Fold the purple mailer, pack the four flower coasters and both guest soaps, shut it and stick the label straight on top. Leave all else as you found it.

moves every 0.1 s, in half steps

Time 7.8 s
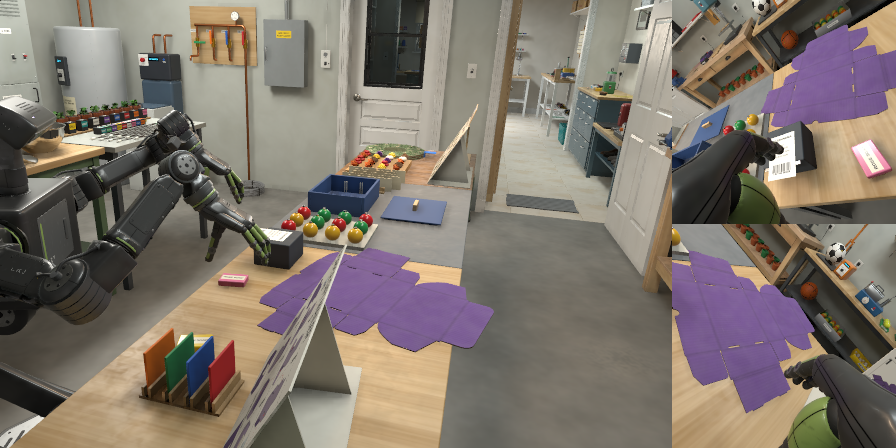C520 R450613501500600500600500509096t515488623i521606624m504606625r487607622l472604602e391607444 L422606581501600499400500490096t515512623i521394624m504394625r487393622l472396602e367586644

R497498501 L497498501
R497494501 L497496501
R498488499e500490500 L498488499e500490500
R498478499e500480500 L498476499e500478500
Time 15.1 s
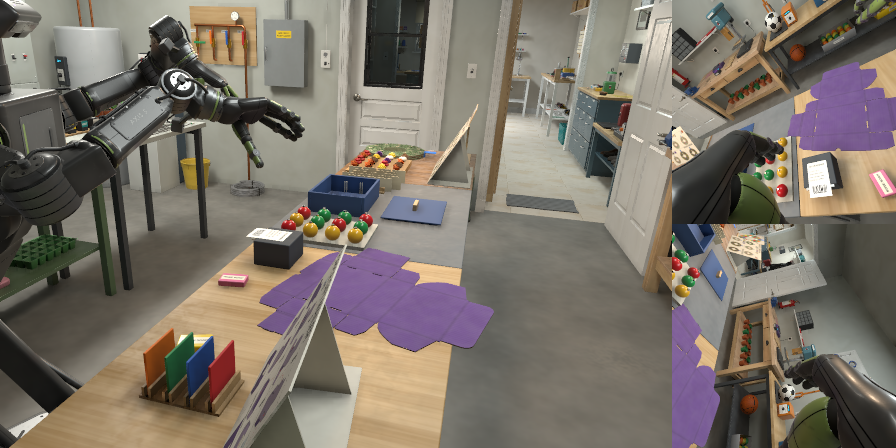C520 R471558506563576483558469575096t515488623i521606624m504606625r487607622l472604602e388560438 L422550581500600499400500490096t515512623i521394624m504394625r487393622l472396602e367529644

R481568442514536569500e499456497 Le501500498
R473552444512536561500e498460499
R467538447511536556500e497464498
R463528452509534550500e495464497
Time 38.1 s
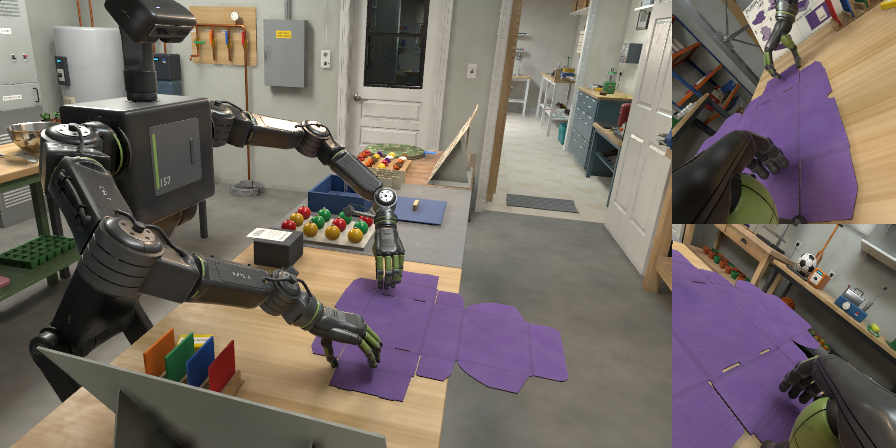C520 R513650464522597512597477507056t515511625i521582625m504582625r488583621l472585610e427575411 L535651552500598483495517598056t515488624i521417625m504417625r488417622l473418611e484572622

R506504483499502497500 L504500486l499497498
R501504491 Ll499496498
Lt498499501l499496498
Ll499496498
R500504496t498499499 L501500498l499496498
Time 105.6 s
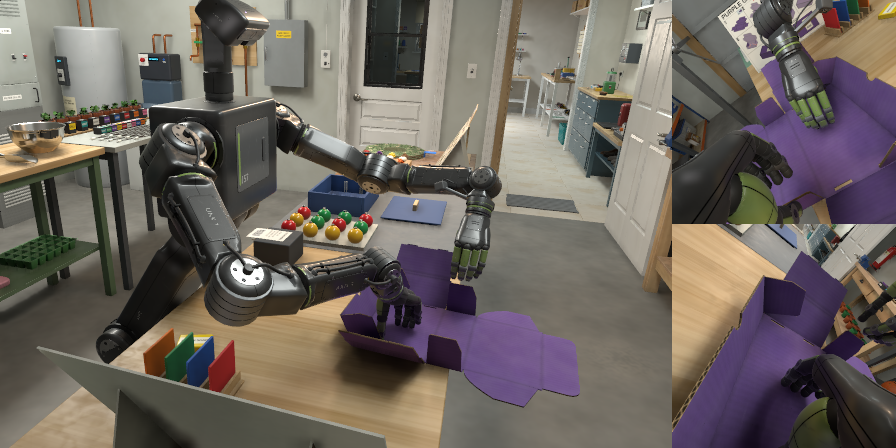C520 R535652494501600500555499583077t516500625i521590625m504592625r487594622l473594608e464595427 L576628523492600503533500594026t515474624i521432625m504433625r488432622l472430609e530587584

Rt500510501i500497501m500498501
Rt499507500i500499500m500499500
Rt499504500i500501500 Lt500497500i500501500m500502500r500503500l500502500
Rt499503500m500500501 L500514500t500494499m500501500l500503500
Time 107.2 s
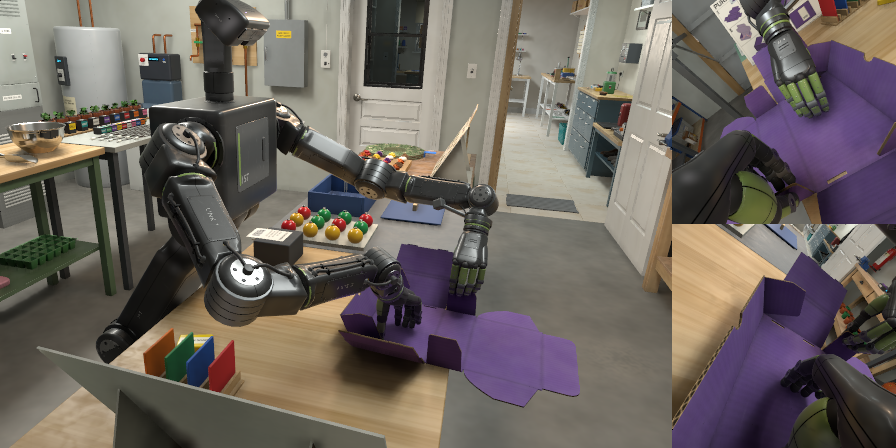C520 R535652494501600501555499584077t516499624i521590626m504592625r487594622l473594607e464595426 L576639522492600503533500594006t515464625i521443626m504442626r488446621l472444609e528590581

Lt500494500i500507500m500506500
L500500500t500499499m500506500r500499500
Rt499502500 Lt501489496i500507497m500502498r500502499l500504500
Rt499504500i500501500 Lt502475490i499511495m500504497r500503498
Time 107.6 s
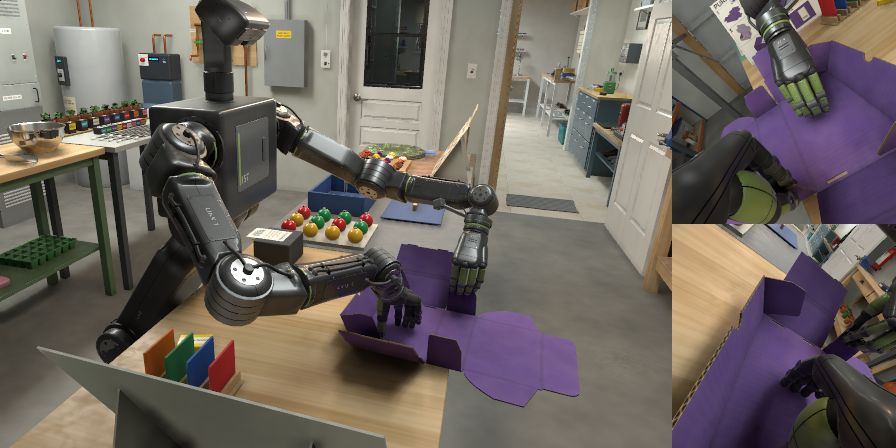C520 R535652494501600500555499584077t516499625i521591626m504592625r487594622l473594607e464595426 L576639522492600503533500594001t515463625i521448626m504447626r488447622l473447610e528590581

Rt499506500i500499500m500500501 Lt504463482i498516492m501506496r501504498
Rt499505500i500501500 Lt505462481i498516492
Rt499504501 Li497518492m501507497l501503499
Rt499503501 Lt504463481i496518491
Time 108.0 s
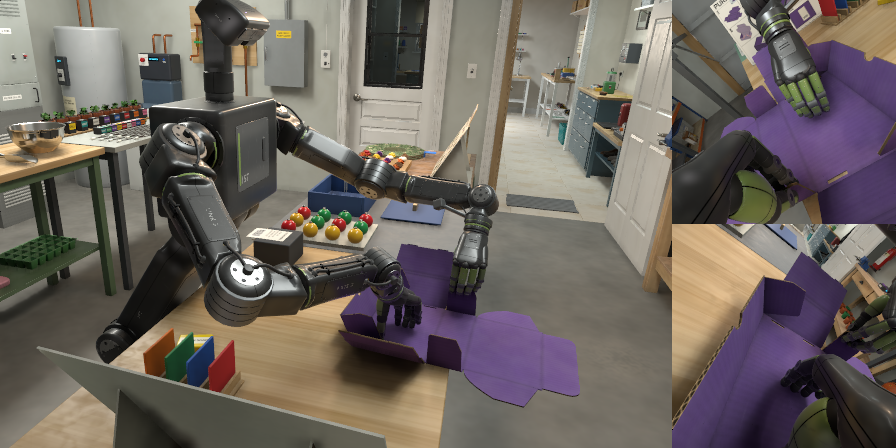C520 R535652494501600501555499584077t516499624i521591626m504592625r487594622l473594607e464595426 L576639522492600503533500594000t516460625i523449626m505447625r488447621l472450610e528590581

Li496520490m500508496l502503499
Ri500502500m500501500 Li497520490
Rt499503500i500501500
Rt499505500m500500501
Ll504501499
Rt499504501 L499500502
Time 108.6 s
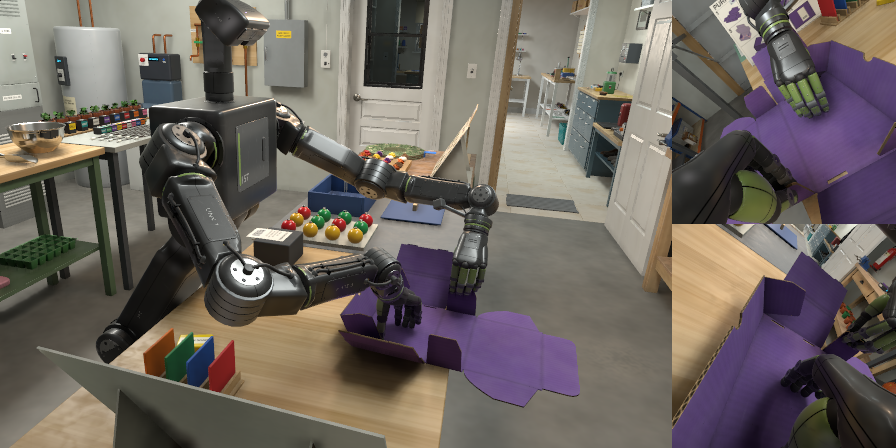C520 R535652494501600501555499584077t516499624i521591626m504592625r487594622l473594607e464595426 L576639522492600503534500594000t515460625i521449626m504447625r488447621l471452609e528590581

Rt499503501 L489500507498498492500
Ri500501500 L471498513494498482500
Rt499502500 L456498518492500479500
Rt499505500i500501500 L445506521491500476500e460550590
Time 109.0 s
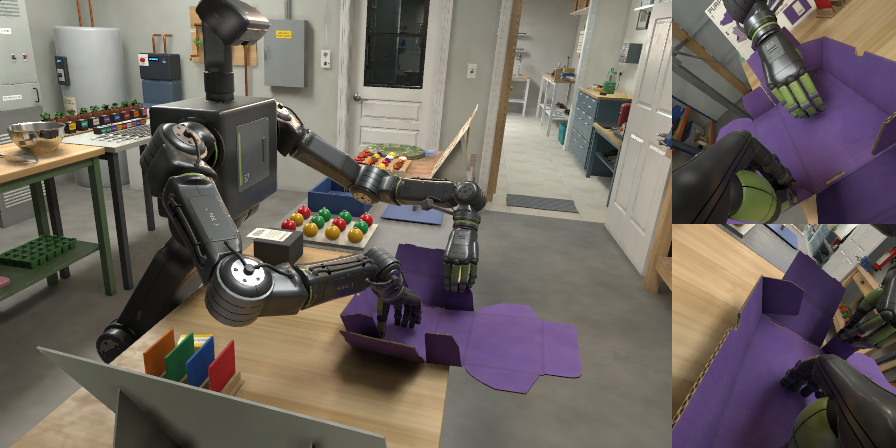C520 R535652494501600501554499584078t515499625i522591626m505592625r487594622l473594607e464595426 L572639524504600499533500594000t515460625i521448626m504447625r488447621l471451609e524598593

Rt500508500i499499500 L441516520489500472500
Rt501508501 L441530520489500472500
Rt501506501i499500500 L444544520491500476500m500507497l506501499
Rt501505501 L452560518493500481500m500508496r500502499l502501499
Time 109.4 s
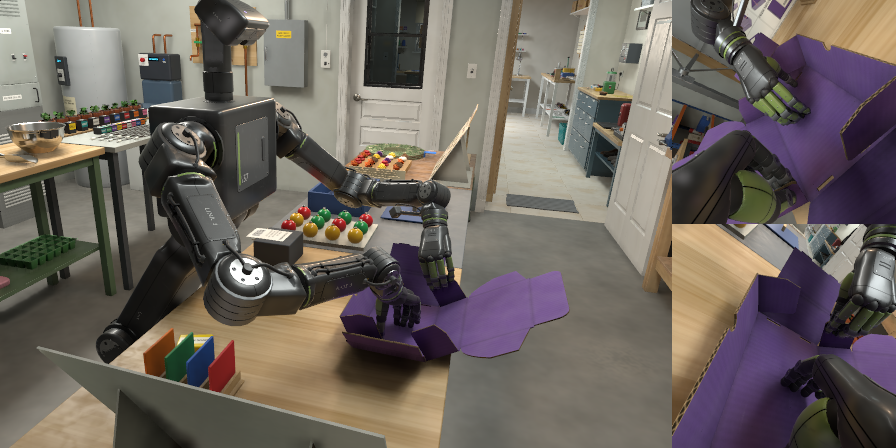C520 R535652494501600501554499584078t514499624i521591626m505592625r487594622l473594607e464595427 L563640527527596490533501594000t513460624i520448626m504448624r488448621l473449610e514607610

Rt501504501 L463570515493500484500
L481572512496500491500
Rt501502500i500501500m499500500 L497562505
Rt502503500i501500500 L510542503
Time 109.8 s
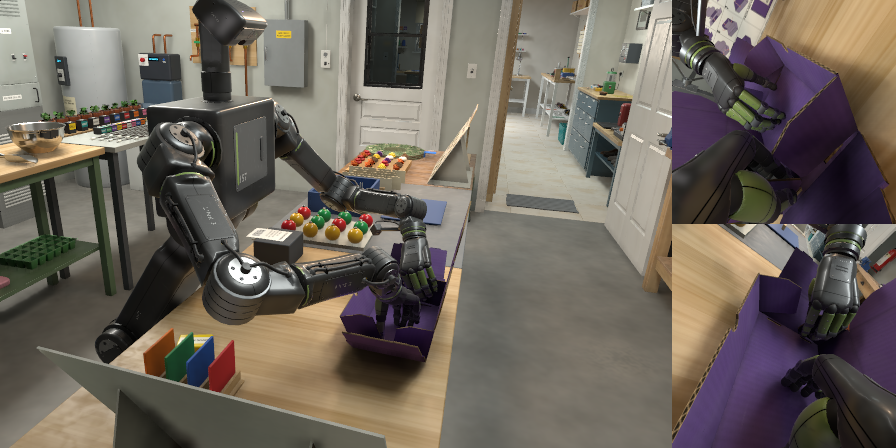C520 R535652494502600500554499584078t513500624i521592626m505593625r487594622l473594607e464595427 L556650529536592485534502594000t515459624i521448626m504448624r488448620l473449609e506612616

Rt502505500i500499500m499499500 L512526503
Rt501504501
Rt501503501i500499500
R499516495t501507501i500494500m500495501r500492500l500493502
R499478495t502521500i500487500m500492500
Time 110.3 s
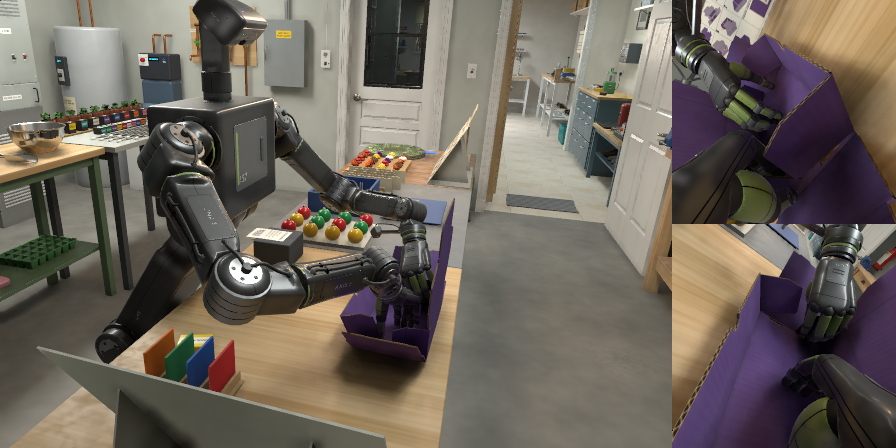C520 R535652494501600500555500584078t514500624i520593625m504594624r487593622l473594608e465595427 L557651529536592485534502594000t515459624i521447626m504448624r488448620l473449609e505612616

R497436493t503536497i500479499m500487500r500493500
R495408492499498497500t503540492i500477498m500486499r500495500l499498499e498456473
R482414484497492493500t503531490i500479496m500483498r500488500l499492499
R462428470494484487500t499493502i501497501m500492501l499495499
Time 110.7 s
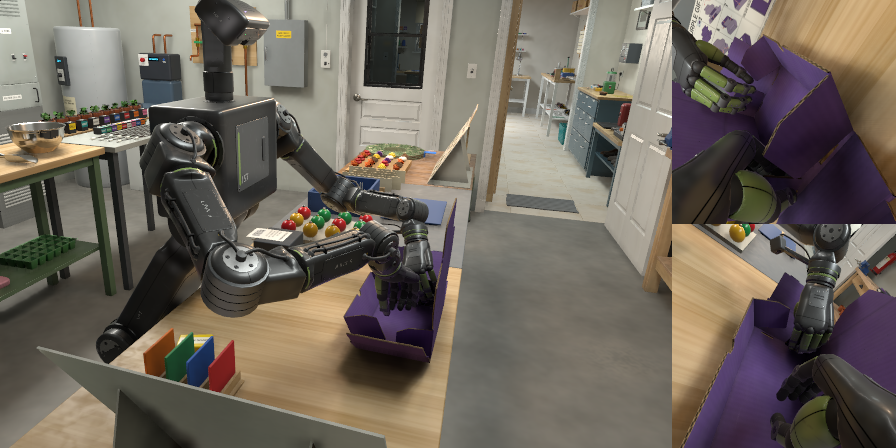C520 R533639492502600499553500585021t517538620i520569624m504579624r487584622l473583610e463587421 L558651529536592485534502594000t515459624i520447626m504448624r488448620l473449609e506612616

R445444460491478483500m500494502r500488500l500492499
R437452453491476480500t498493504i500501501m500502501r500491500l500492499
R443458456493478481500t499494502i500500501m500495500r500495500l500497500
R467476473496486488500t500505499i500496499m500497499r500497500l500496500
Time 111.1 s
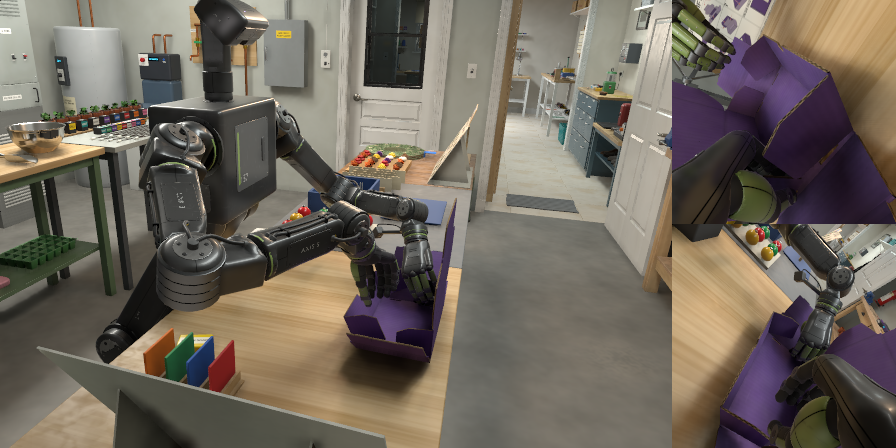C520 R520625482518598494538499593022t515532623i521566625m504572625r487569622l473572609e449580412 L558651529536592485534502594000t515459624i520447626m504448624r488448620l473449609e505612616

R491494492t501514496i500491498m500493499
Rt501500500i500499500m499500500
R503500502499500502500t500492502i500504501m500499501
Rt499487503
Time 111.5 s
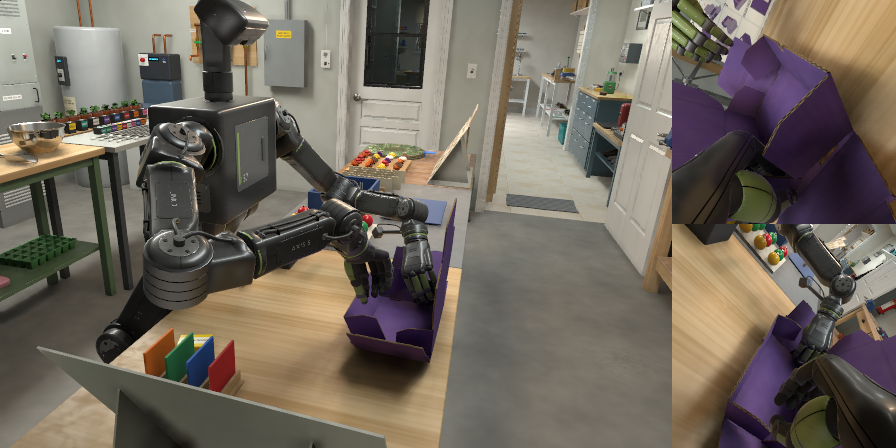C520 R519624480520598494535499594018t516534623i521564625m504568625r487568622l473570609e447579411 L558651529536592485534502594000t515459624i520447626m504448624r488448620l473449609e505612616

R502506501t499495501i500502500r500497500l500497500
R505532499t500506498i500496499m500499499
R509556496500498500500t500504500i500496500m500494500r500495500l500495500
R512568496m500495500l500496500
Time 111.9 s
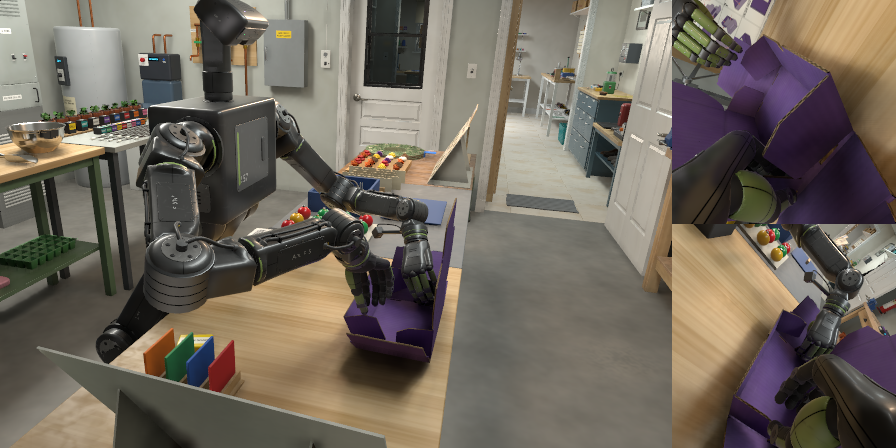C520 R520631480520598494535499594018t515532623i521564625m504566625r487565622l473567609e447581412 L558651529536592485534502594000t515459624i520447626m504448624r488448620l473449609e505612616

R510562495500498500500i500498501m500496500
R507536497t500507498i500496499
Rt502519494i500490497m500495498
R502500501t500505498i500497499m500498499
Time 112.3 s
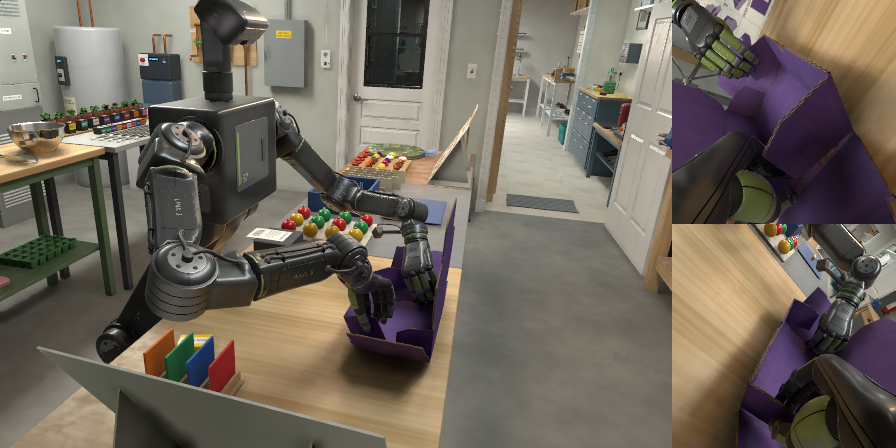C520 R521639479520598494534499594007t516538622i521559624m504562625r487562622l473564609e447585413 L558651529536592485534502594000t515459624i520447626m504448624r488448620l473449609e505612616

Rt501507498i500496499m500497499r500494500l500495500
Rt502515493i499490496m500495498
Rt504527486i499484494m500492497l500495500
Ri499485493
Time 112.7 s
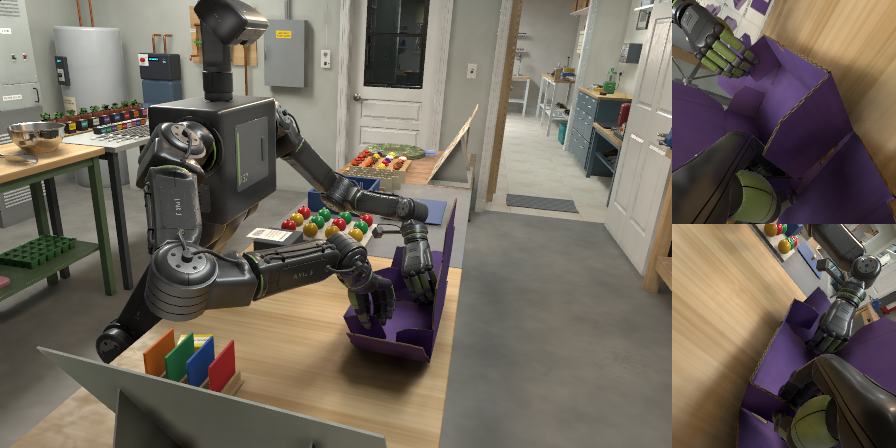C520 R521640479520598494534499594000t516544621i521557624m504558623r487558622l473559609e447585413 L558651529536592485534502594000t515459624i520447626m504448624r488448620l473449609e505612616

Rt503524487i499483493m501493497r501494498l500498500
Rt503524487m501492497l500498500
Rt503525487i499482493m501491497l500498500
Rt503526486l500498500
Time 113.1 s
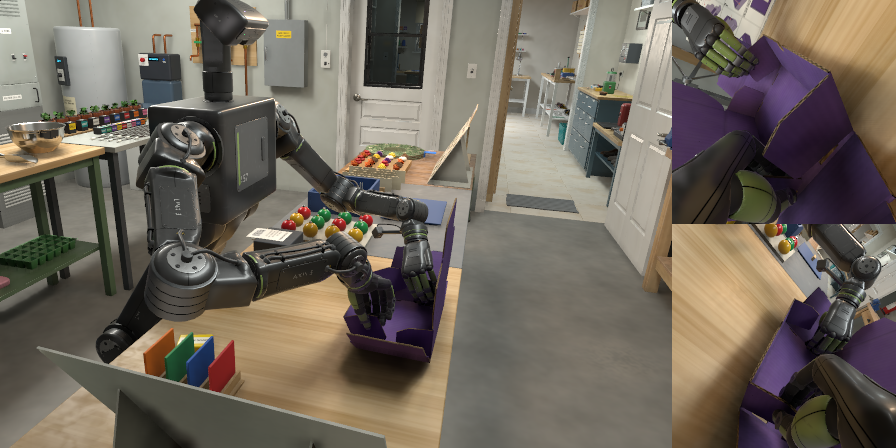C520 R521639479520598494534499594000t516544621i519556624m505556624r488556622l473557609e447585413 L558651529536592485534502594000t515459624i520447626m504448624r488448620l473449609e505612616

Rt504527485i500482492l500498500
hold
hold
R513504498505500515500
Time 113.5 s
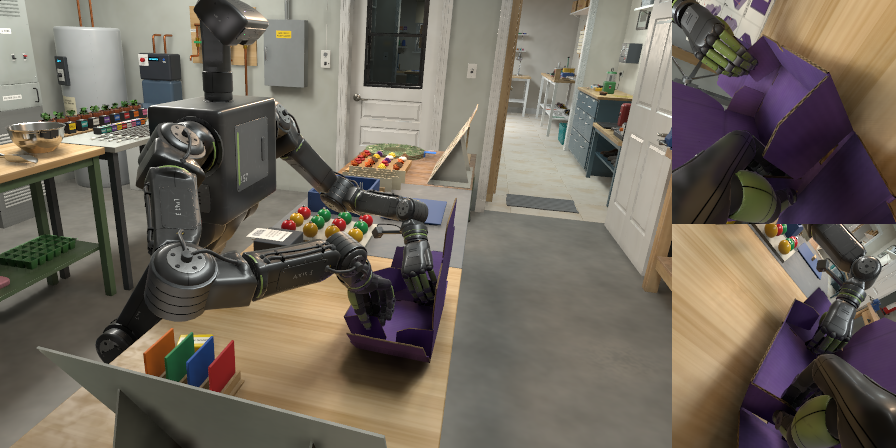C520 R521640479518598494534499594000t515543621i516555624m505556624r488555621l473555609e447585413 L558651529536592485534502594000t515459624i520447626m504448624r488448620l473449609e505612616

R525510494508500528500
R529512494510500534500
R526514495510502534500 L501520505502500501500
R525514494510502534500 L499522506499498490500
